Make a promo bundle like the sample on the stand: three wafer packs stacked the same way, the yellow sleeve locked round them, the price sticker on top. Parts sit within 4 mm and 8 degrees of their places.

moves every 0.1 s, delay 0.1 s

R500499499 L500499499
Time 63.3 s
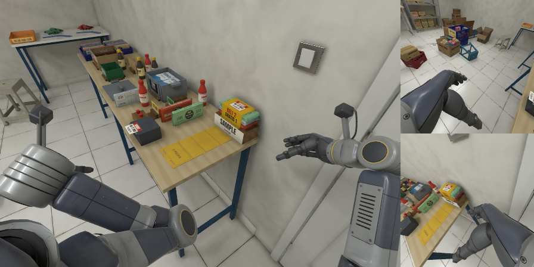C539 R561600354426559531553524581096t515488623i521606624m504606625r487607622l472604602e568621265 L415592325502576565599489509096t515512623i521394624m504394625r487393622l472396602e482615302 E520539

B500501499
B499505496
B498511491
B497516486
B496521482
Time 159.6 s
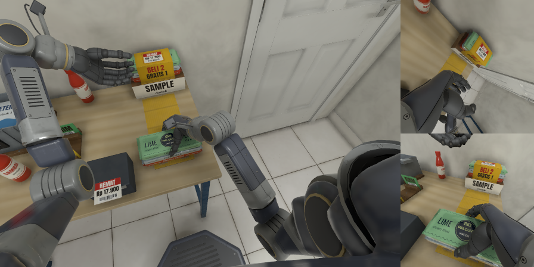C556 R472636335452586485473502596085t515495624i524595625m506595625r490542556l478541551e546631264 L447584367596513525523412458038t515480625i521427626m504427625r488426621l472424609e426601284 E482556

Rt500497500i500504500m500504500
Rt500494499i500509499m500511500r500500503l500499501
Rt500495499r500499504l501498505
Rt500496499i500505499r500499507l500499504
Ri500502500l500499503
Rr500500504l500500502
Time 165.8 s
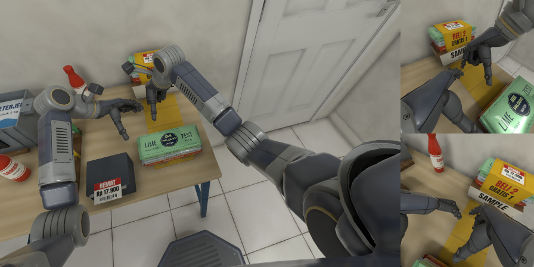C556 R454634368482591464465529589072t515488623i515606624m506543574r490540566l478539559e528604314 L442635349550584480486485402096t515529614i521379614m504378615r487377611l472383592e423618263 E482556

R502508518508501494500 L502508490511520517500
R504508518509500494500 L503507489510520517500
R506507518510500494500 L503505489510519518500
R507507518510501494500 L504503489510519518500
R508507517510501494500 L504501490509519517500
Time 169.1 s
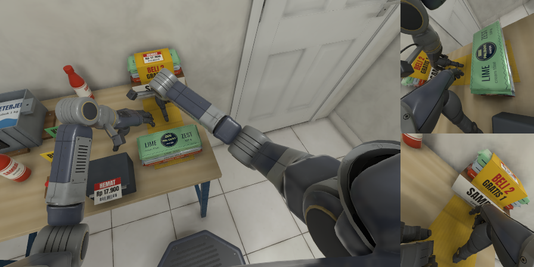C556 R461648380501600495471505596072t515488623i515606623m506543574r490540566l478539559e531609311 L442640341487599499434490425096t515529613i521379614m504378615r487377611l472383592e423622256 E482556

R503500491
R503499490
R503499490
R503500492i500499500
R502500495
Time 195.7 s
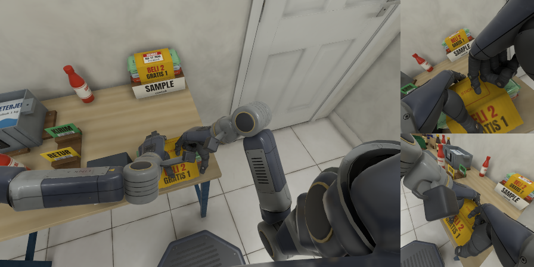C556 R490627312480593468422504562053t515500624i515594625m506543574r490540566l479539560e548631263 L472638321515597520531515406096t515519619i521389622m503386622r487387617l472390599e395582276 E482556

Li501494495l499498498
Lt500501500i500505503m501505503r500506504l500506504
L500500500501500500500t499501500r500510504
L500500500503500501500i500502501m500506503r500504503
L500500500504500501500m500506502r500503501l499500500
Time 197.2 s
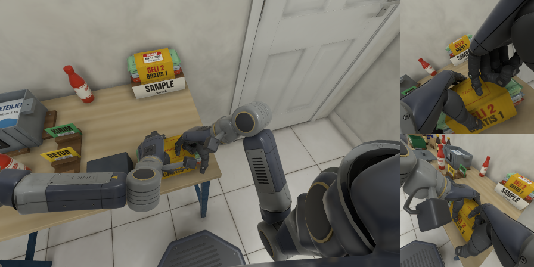C556 R490627312480593468422504562053t515500624i515594625m506543574r490540566l479539560e548631263 L470638323512595530530525408096t516512622i521397625m504397625r488399621l472396602e395584276 E482556

L500500500t500489503i499505501l500502501
Lt500487504i500506502m500503500
Lt500486504i500506502m500503500r500503501l500499499
Lt500488503m500502500l499497498
L500500500499500500500t500490502i500505501m500501500r500502500l499497498
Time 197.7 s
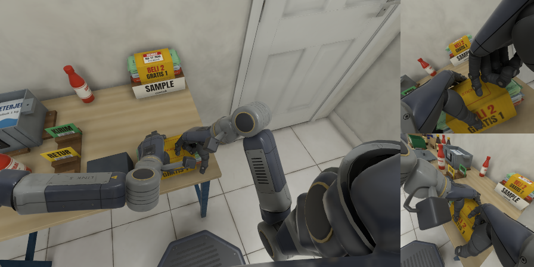C556 R490628312480593468422504562053t515500624i515594625m506543574r490540566l479539560e548632263 L471637324513595530530525408096t516512623i521397625m504400625r488401621l472397602e395584276 E482556

L500500500498500500500t500492502i500504501m500499500r500501500l500497498
L500499500498500500500
L500498500498500499500t499494502i500502501
L500498500498500499500t499496501i500501500e499495501
L500499499498500499500t499498500m500499500
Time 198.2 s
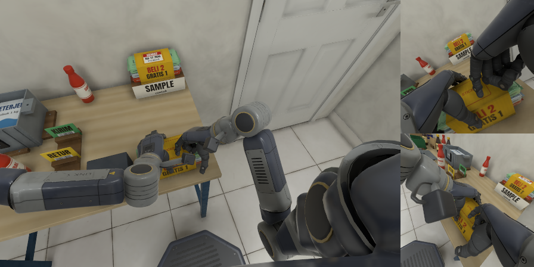C556 R490628312480593468422504562053t515500624i515594625m506543574r490540566l479539560e548632263 L470637323514596526531521407096t516511623i521397625m504400625r488401621l472393600e395583276 E482556

Lt500498501
Lt500496501i500501500
Lt500497501
Lt500498501
Li500499500
Lt500498501
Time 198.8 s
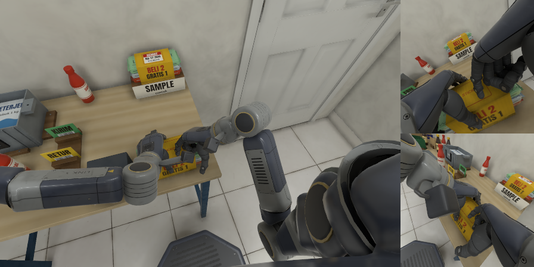C556 R490628312480593468422504562053t515500624i515594625m506543574r490540566l479539560e548632263 L470637324515596525531520407096t516513623i521399626m504399625r488402622l472393600e394582276 E482556

Lt500493502i499501500m500501500r500501500
L501500499t500489503i499504501m500502500
Lt500490503
Lt500487504i500506502r500503501
L500500499499500500500t500487503i500507502m500502500
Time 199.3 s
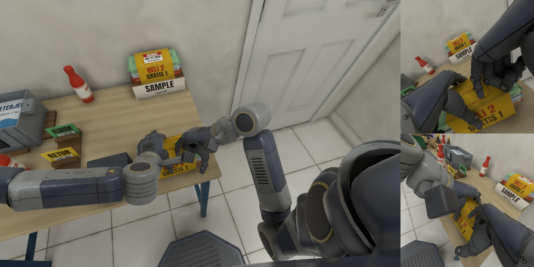C556 R490628312480593468422504562053t515500624i515594625m506543574r490540566l479539560e548632263 L470637323515596525531520407096t515511623i521397625m504400625r487401621l472393600e394582276 E482556

L500500499498500500500
Li499507502m500503500
Lt500494502i499506502
Lt500497501i500505501m500501500
L501500499t500498501i500503501r500502500
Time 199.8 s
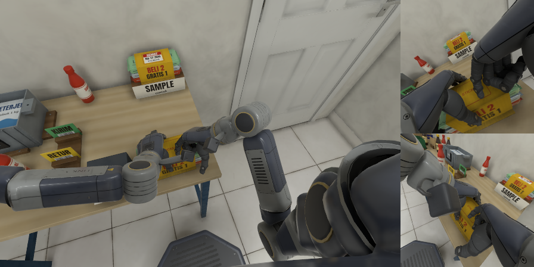C556 R490628312480593468422504562053t515500624i515594625m506543574r490540566l479539560e548632263 L470637323514596523531518407094t516508624i521398625m504401625r487401622l472393600e394582276 E482556

L501500499m500500501r500501500
Lt500492502
Lt500488503i500506501m500502500r500502500
Li500507502
Lt500488503i500510502m500506500r501503501
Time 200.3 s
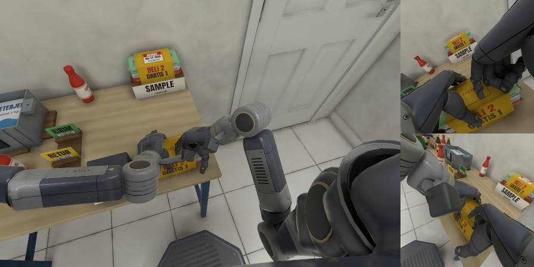C556 R490628312480593468422504562053t515500624i515594625m506543574r490540566l479539560e548631263 L471637323515596523531518406095t516509624i521398625m504400626r487401622l472393600e394582276 E482556

Lt500491502i500508501r501504501
Lt500493502i500507501m500504500r500503501
Lt500489502i500508501m500505500
Lt500486503i499508502
Lt500487503
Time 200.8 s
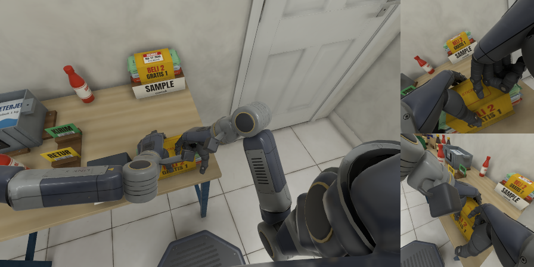C556 R490628312480593468422504562053t515500624i515594625m506543574r490540566l479539560e548631263 L471637323515596523531518406092t515508624i521400625m504402625r487401622l472393600e394582276 E482556

Lt500490502
hold
Lt501487503i500510502m500506501
Lm500506500
Lt500489502i500508501m500505500
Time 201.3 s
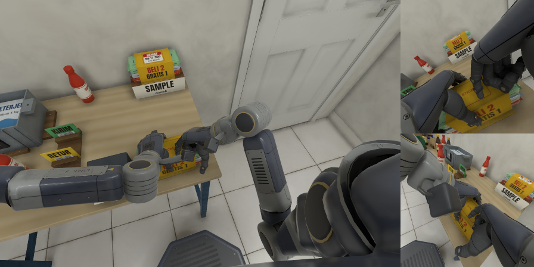C556 R490628312480593468422504562053t515500624i515594625m506543574r490540566l479539560e548632263 L471637323515596523531518406093t515508624i521399625m504401626r487401622l472393600e394582276 E482556

Lt500486503i500509502m500506500
Lt500485503
Lt500487503
Li500510502
R501503499 Lt500484503i500511502m500507500l500501501
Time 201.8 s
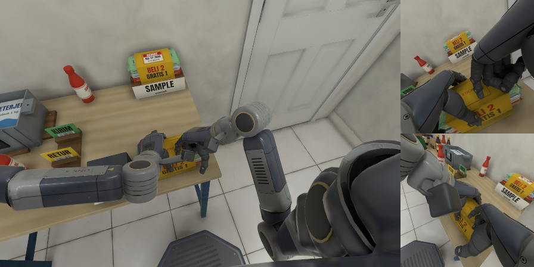C556 R490628312480593468422504562053t515500624i515594625m506543574r490540566l479539560e548632263 L471637323515596523530518406093t515508624i521399625m504401626r487401622l472393600e394582276 E482556

R501506498 Lt501481503i500513502r501503500
R501506498 L500500499t501480503m500508500r501504500
R500504499
R500504499500500499500 L500499500t500485503i500511502r500505501
Ri500500501 Lt500487503i500510502
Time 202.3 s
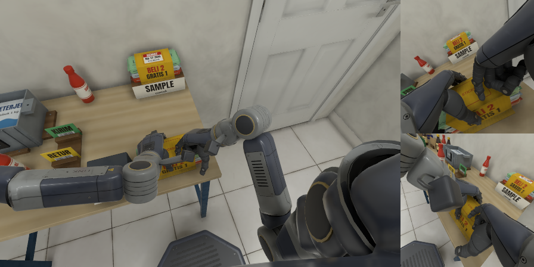C556 R490629312479593469422503562053t515500624i515593625m506543574r490540566l479539560e547632260 L470637324514596524531518407090t516506625i521400625m504402625r488402622l472394601e394582276 E482556

L500499500t500488503i500509502m500506501r500504501
L500499500r500503500
Lt501482504i500511502
Ri500498500 Lt501480504i500513502m500508500
R500502498 L500499500500500500500t501480503i499514502r500505501
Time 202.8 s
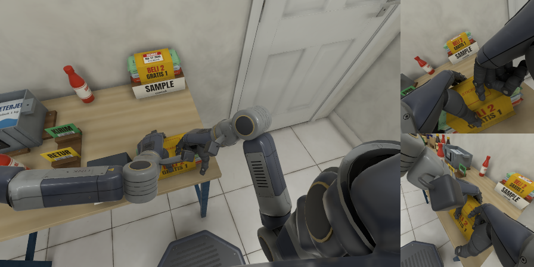C556 R490630312479593469422503562054t515500624i515595626m506543574r490540566l479539560e547632260 L470637324514596524530519407093t515508624i521399625m504401626r487401622l472394601e394582276 E482556

hold
Ri500497500 Lt501482503
Lt501485503i500510502
R500504498 Lt501487503i500508502m500505501r500503500
R500505498 Lt500488503i500507502
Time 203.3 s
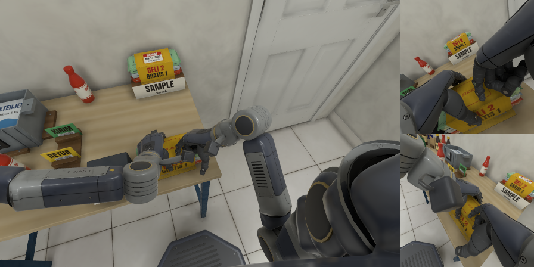C556 R490630312479593469422503562054t515500624i515594625m506543574r490540566l479539560e547632260 L470637324514596525530520407091t515508624i521400625m504403626r487403622l472394601e394582276 E482556

R501506498i501496501 Lt500488503m500505501r500502500
R500507498 Lt501483503i500512502m500506500r500504501
Lt501480503i500513502m500507500
Ri500495501 Lt501480503i500514502m500508500
Lt501482503i500512502m500507500
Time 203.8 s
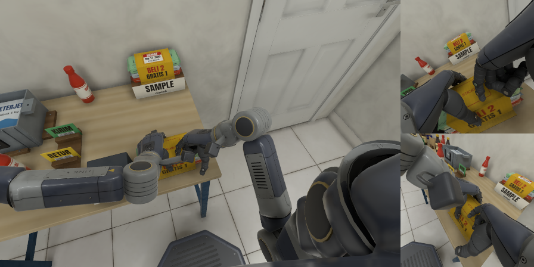C556 R490630312478593470422502563054t515500624i516594625m506543574r490540566l479539560e547632259 L470637324514596525530520407091t515507624i521400625m504403626r487402622l472394601e394582276 E482556

Lt501484503i500510502m500506500
R500505497 Lt501489502i500507501m500504500r500502500
R500503497 Lt500496501i500503500m500501500r500501500
R500500497i499495501 Lt500501500i500499500m500499500r500499500l500499499
R500497497 L500499498t500502500m500498501r500498500l500498498
R500495497 Lt500502499i500500501m500497500r500497500l500496497
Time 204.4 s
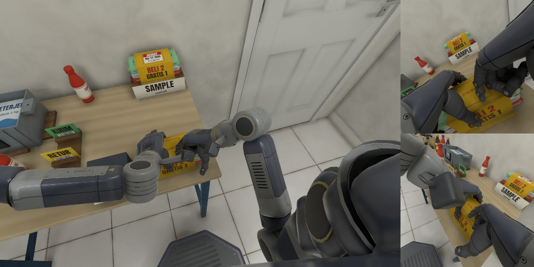C556 R490630312479593470422503563054t515500624i515594626m506543574r490540566l479539560e547632259 L470637324514596524530519407094t515509624i521399625m504402626r487402622l472394601e394582276 E482556

R500494498i500499500 Lt500502499i500498500m500496500r500496500l500495497
R501495499i500503499 Lt500506497i500493497m500491498r500491498l500495497
R501496499i500504499 Lt500504498i500492496r500492498l500498499
R500497500 L500500498i500495498l500502501
Li500497498l500504503
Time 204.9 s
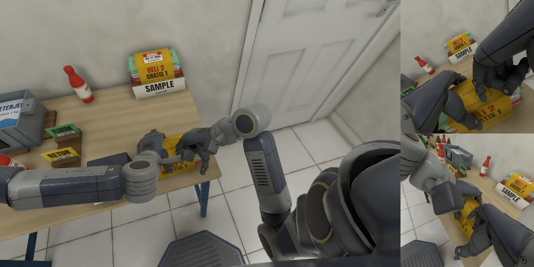C556 R491628311480593468422504562053t515500624i515592626m506543574r490540566l479539560e548632262 L470637324514596524530519407096t515515621i521394624m504393625r487393621l472387596e394582276 E482556

Ll500504503
Lr501499500
hold
R501498499 L501498500t500504498i501490495m500496497r500496498l500498498
R501492499 L500492501t498508496i501486492m500491495r500492495l500493495
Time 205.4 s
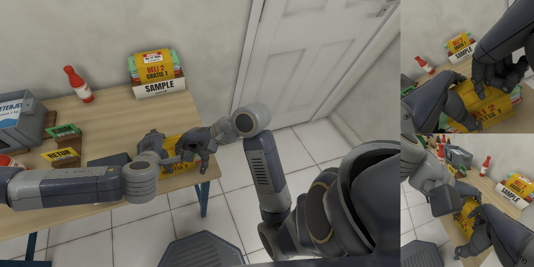C556 R490628311480593468422504562053t515500624i515593625m506543574r490540566l479539560e548632263 L470637324514596524530519407096t515515621i521394624m504391624r488390620l472392600e394582276 E482556

R502485499 L499484501t497507496i501488492m500492495
R505481501 L498475499t499504497i500492494e498486503
R508480502 L498469497t501502499i500498497e496483503
R510480502 L498465496t502501500i500501500e496484502
R511480502 L498465495e496485501
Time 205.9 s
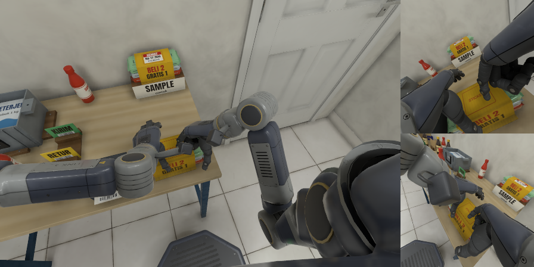C556 R492620312480593468422504562053t515500624i515593625m506543574r490540566l479539560e549631271 L470627324514596524531519407096t514523617i521381616m504382619r488382615l472386595e393577277 E482556

R509483502e508494522 L499471495e498487502
R507487501e507495517 L499480496e499490501
L499489498
L500496499
R500500499
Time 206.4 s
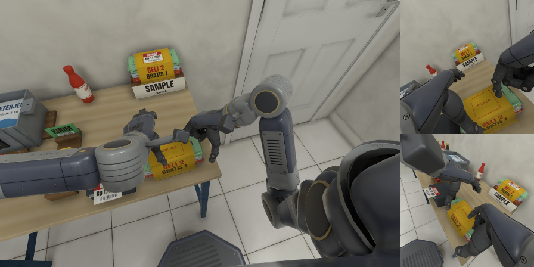C556 R496612313480593469422504562053t515500624i515593625m506543574r490540566l479539560e552628280 L468614322514596524530519407096t515523617i521383617m504382619r488382615l472386595e391571277 E482556

hold
B499500499
B494504492
R500499499 B484511479
B473520464
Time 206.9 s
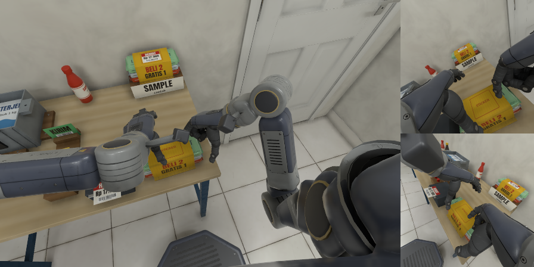C556 R496613313480593468422505562053t515500624i515593625m506543574r490540566l479539560e551628280 L469614322514596523530518407096t515523617i521383617m504382619r488382615l472386595e391570276 E482556

B464527451
B457532442
B452536435
B451538433
B452537434
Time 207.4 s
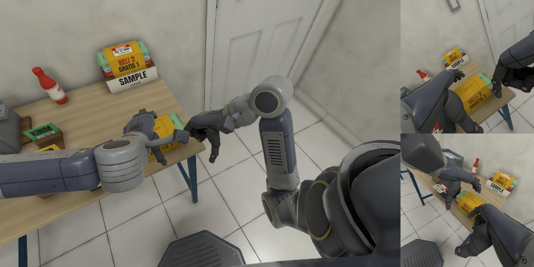C556 R496612313480593468422504562053t515500624i515593625m506543574r490540566l479539560e551628280 L468613322514596524530519407096t515523617i521383617m504382619r488382615l472386595e391571278 E482556

B456533439
B462529447
B470523458
B480515472
B491506487
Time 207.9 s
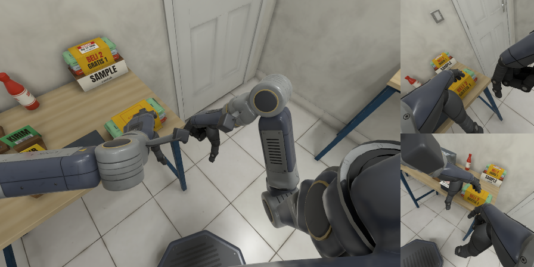C556 R496612314480593469422504562053t515500624i515593625m506543574r490540566l479539560e552628283 L469613323514596524530519407096t515523617i521383617m504382619r488382615l472386595e391571279 E482556

hold
hold
hold
hold
hold
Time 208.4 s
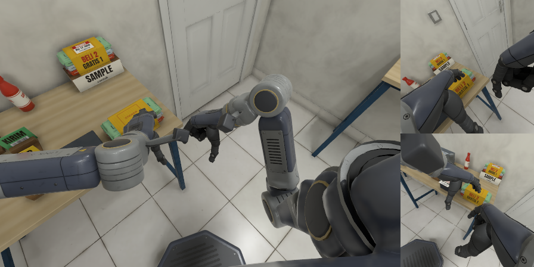C556 R496612313480593468422504562053t515500624i515593625m506543574r490540566l479539560e552628280 L469614322514596524530518407096t515523617i521383617m504382619r488382615l472386595e391571277 E482556

hold
hold
hold
E505499
E526496
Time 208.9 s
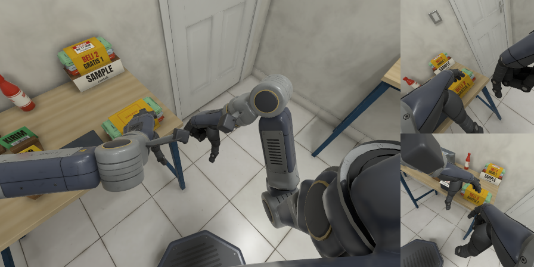C556 R497612313480593468422504562053t515500624i515593625m506543574r490540566l479539560e552628280 L469614322514596524530519406096t515523617i521383617m504382619r488382615l472386595e392571278 E482556

E558492
E589488
E608486
E607487
E587489
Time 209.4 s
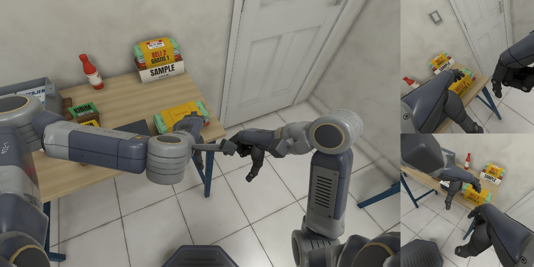C553 R527613307470593478450504587053t515500624i515593625m506543574r490540566l479539560e566629256 L505615326522596517494519402096t515523617i521383617m504382619r488382615l472386595e416572313 E504553

E554493
hold
hold
hold
hold
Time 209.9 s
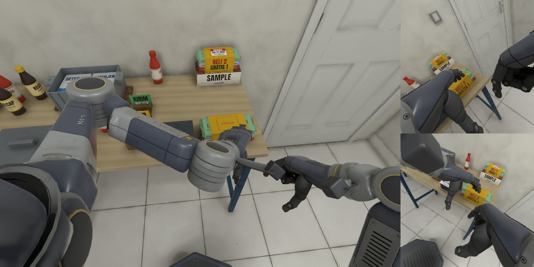C551 R545614297465593486473504596053t515500624i515593625m506543574r490540566l479539560e570630238 L528615321526596511470519407096t515523617i521383617m504382619r488382615l472386595e439572330 E518551

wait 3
Rt500499500i500502500
Rt500495500i500507500
Rt500490499i500510499
Rt501490499i501509498
hold
hold
Rt500499500i500503499
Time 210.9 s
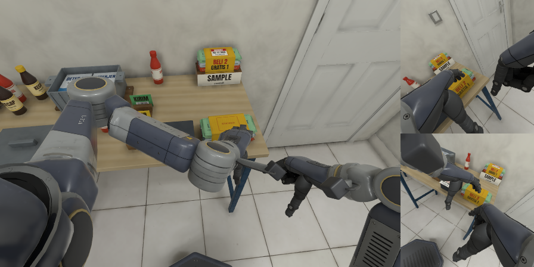C551 R545614297465593486473504596069t515489623i515603625m506543574r490540566l479539560e570630238 L528615321526596511470519407096t515523617i521383617m504382619r488382615l472386595e439572330 E518551

hold
R499501501501500500500t500504501i500495500 Lt500497502i500504503m500504503r500504502l500503503
R496506507505498501500t500513502i500488501 L497500503499501500500t500495502i500501501m500501501
R492512516509495503500t500514501i500489500 L493501508498502501500t500485505i500506502m500504501r500503502
R486519526515493505500t500511501i500493499 L489502514496504502500t500497501i500503501m500502500
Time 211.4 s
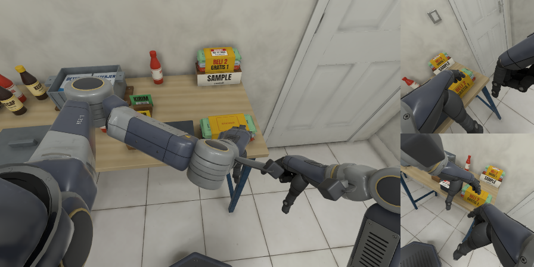C551 R544616300464593490471499596058t515495625i515593627m506543574r490540566l479539560e568630236 L527615322525596510469518407096t515519619i521385619m504384620r488386617l473389598e438572330 E518551

R482524533520491506500t500505498i500492499 L487503519495505503500t500492502i500506503m500504501
R478527537523490507500t500504499i500489500 L485503523494505503500t500486503i499510504m500506502l499499499
R475527539525490507500t500509499i500488500 L483504525493506504500t500506498i500498500m500500501e468489489
R472526538526491507500t500511500i500488500 L481505528493507504500t500511497e469486488
R469523536527491508500t500510500i500488500 L481505530492508504500l499497498e474485489
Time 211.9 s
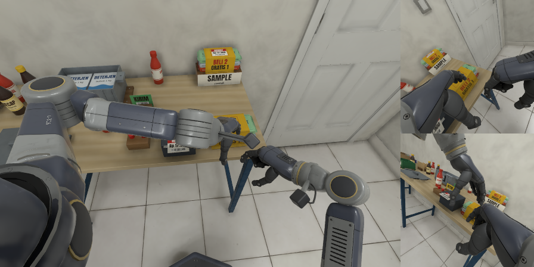C551 R531631322451585520456456578033t515511624i515576626m506543574r490540566l479539560e556633225 L518618335519598495457503410096t515515621i521389621m504388622r488386618l473392600e419567324 E518551

R465519532528492508500t500510500i500495500 L479505531492508505500
R462514528528494507500t500509500i500495500 L478505534491508505500
R456507521528495507500t500506500i500499500 L476506537490509505500
R452500514527497507500t501508498i501487497m500500499r500500499l500500499 L475506540490510505500
R453493506523499506500t500503500i500499500m500501500r500500501l501500500 L476506537490510505500
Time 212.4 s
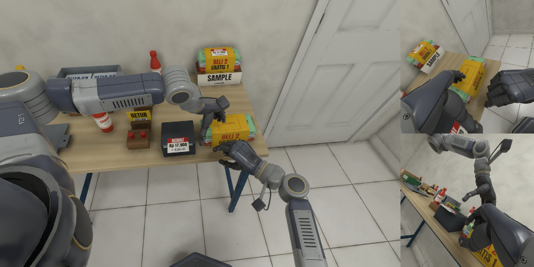C551 R511636336438563548456422545018t515523624i516568626m506543574r490540566l479539560e557633226 L507621352508597477445485418096t515519619i521387621m504387622r488386618l472389597e412563321 E518551

R458488499518501505500t500506499i500494499m500500499r500500499l500500499 L479506531492509505500l500501500
R469488494513501504500t501515496i502488496m500500497r500500497l500500498 L485504522494507504500
R479490493508501502500t499500501i499504501m500500501r500500501l500500501 L492502513496505503500
R490494495504501501500r500500502l500500501 L497501505l500499500e505498503
Rt499492502i498510502m500500502r500500502
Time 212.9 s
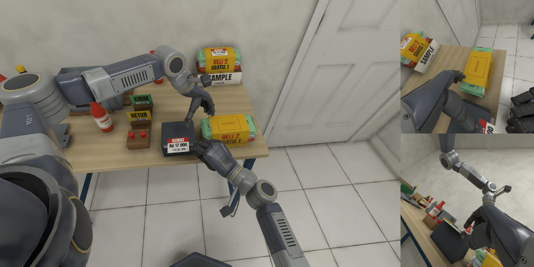C551 R493630336436544562462411524009t515530624i516564625m506544574r490540566l479539560e556633226 L498624365498593464437471428096t515519619i521387621m504387622r488386618l472389597e416564322 E518551

hold
hold
R501499499
hold
R497501502
R492505507
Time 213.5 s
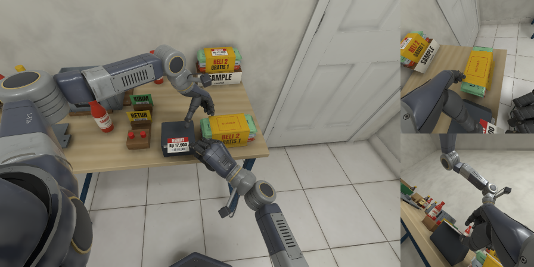C551 R493630337435544562462411524014t515527624i515567625m506544575r490540566l478539560e556633227 L498623365498594465437471428096t515519619i521387621m504387622r488386618l472389598e415564323 E518551

R488507509
R489507510
R492505506
hold
R500499499 L500499498
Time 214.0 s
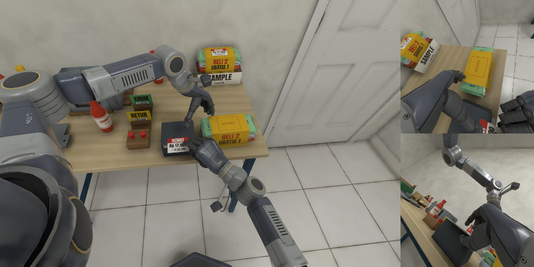C551 R488634341435544562462411524014t515527624i515567625m506544575r490540566l478539560e558633233 L498624365498594465437471428096t515519619i521387621m504387622r488386618l472389598e415564322 E518551

hold
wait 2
Rt500505500i500496500
hold
Rt500505500i500496500
Rt500504500i500496500
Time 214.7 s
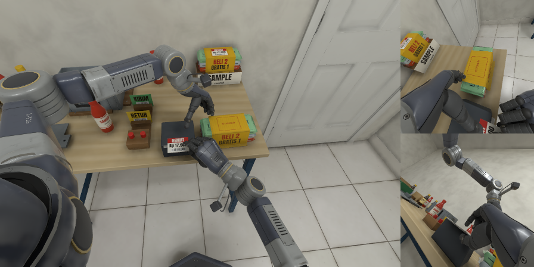C551 R488634341435544562462411524009t515530624i515564625m506544574r490540566l478539560e558633233 L498624365498594465437471428096t515519619i521387621m504387622r488386618l472389598e415564322 E518551

Rt500504500i500496500
Rt500504500i501496500
Rt500504500i501495500
Rt500504500
Rt500504500i500495500
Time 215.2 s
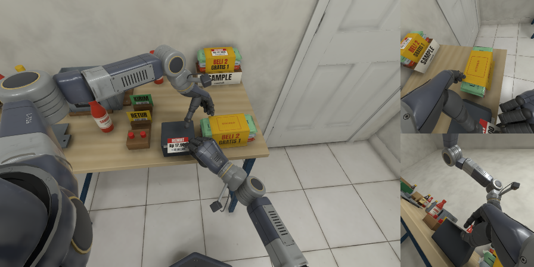C551 R488634341435544562462411524000t515537624i516557625m506544574r490540566l478539560e558633233 L498624365498594465437471428096t515519619i521387621m504387622r488386618l472389598e415564322 E518551

Rt500504500i500495500
Rt500504500i501495500
Rt500502499i501497499
Rt500506497i501493497m500500498r500500498l500500498
Rt501508497i501493497m500500497r500500497l501500497
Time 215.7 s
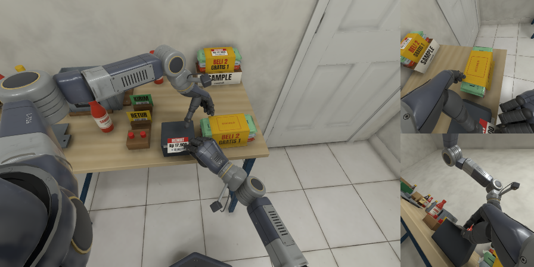C551 R488634341435544562462411524000t515538625i517552626m506544574r490540566l478539559e558633233 L498623365498594465437471428096t515519619i521387621m504387622r488386618l472389598e415564322 E518551

Ri501496498m500500497r500500497
Rt501510497i501496498m500500497r500500497l501501497
Rt501510497i501496498m500500497r500500497
Ri500496498m500500497r500500497l500500498
Ri500495498m500500497r500500497l500500498
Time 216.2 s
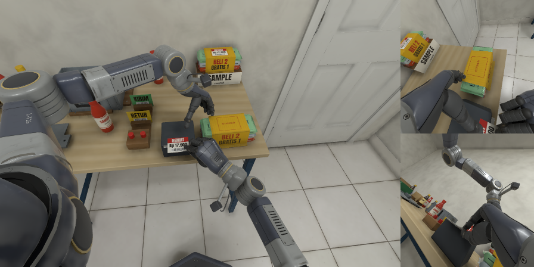C551 R488633341435544562462410524000t516539624i517551625m506544569r490540561l479540555e558633233 L498624365498594465437471428096t515519619i521387621m504387622r488386618l472389598e415564322 E518551

Rm500500497l500501498
Rm500500497r500501497l500501498
hold
Ri501496498m500501497l500501498
Ri501496498r499501499
hold
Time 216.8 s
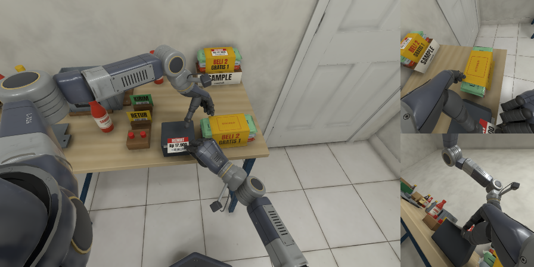C551 R488633341435544562462411524000t516539624i517551625m506545563r490541557l478541551e558633233 L498624365498594465437471428096t515519619i521387621m504387622r488386618l472389598e415564322 E518551

hold
Ri501496498r500502499
hold
R500498499
R499493498
R497487498
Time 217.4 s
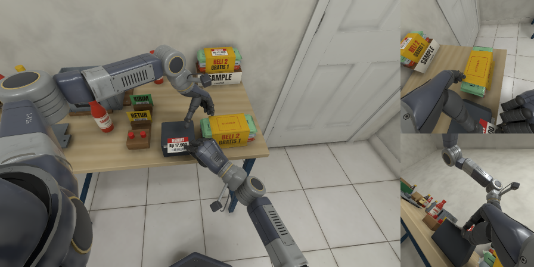C551 R488633341435544562462411524000t516539624i517551625m506545563r490543556l478541551e558633233 L498624365498594465437471428096t515519619i521387621m504387622r488386618l472389598e415564322 E518551

R495484498
R495483498
R494485498t501505498i499499498m500500501r500500501l500500501
R493484498t501504499i499501499m500500502r500499502l500500502
R494482498m500499503r500499503l501499503
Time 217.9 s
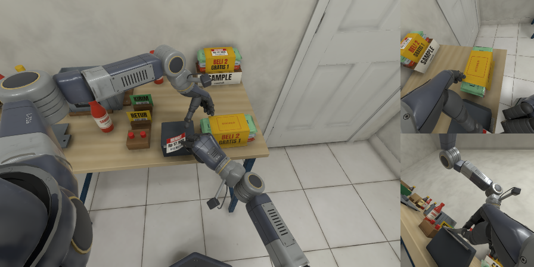C551 R485626341435544562462411524000t515540624i517551625m506545563r490543556l478541551e558632234 L498623365498594465437471428096t515519619i521387621m504387622r488386618l472389598e415564322 E518551

R496479499i500501499m500499503r500499503
R502477501500500501500i500501499e508497509 L500500499500501500500
R511477504500500502500 L498500499501503500500
R526486512500498503500 L496500497502507499500
R539496519500497504500 L494500496503510499500
